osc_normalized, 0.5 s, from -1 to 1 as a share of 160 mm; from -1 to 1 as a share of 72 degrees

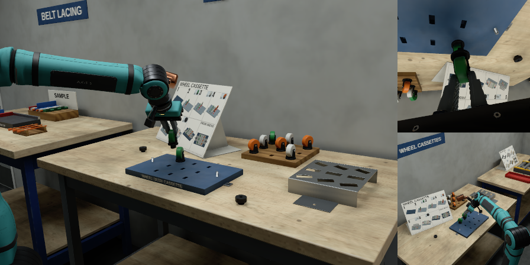R 597 17 149, 43 45 -79, -73 69 0, 17. Camera 89 -1094 420, 47 85 -23, 87 -49 -4

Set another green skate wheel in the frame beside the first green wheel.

[-0.054, 0.019, -0.258, 0.000, 0.000, 0.000, 0.99]
